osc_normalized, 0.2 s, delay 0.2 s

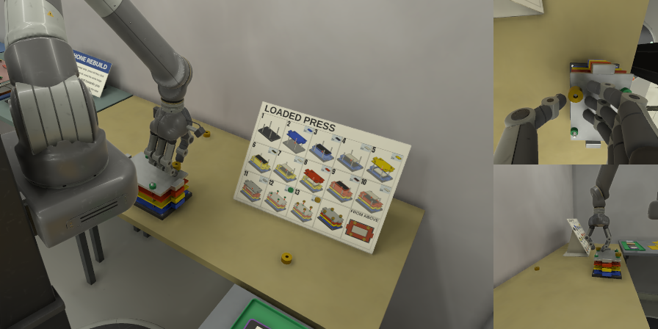R 392 143 116, -1 5 -100, -98 -21 0, 32, tips 0 -29 175, 30 27 178, 0 26 178, -30 26 178. Base. Camera -145 -646 794, 60 55 -58, 71 -70 7

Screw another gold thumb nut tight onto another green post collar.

[-0.021, -0.017, 0.001, 0.000, 0.000, 0.510, 0.58, 0.000, 0.000, 0.000, 0.000, 0.000, 0.000, 0.000, 0.000, 0.000, 0.000, 0.000, 0.000, 0.000, 0.000, 0.000]
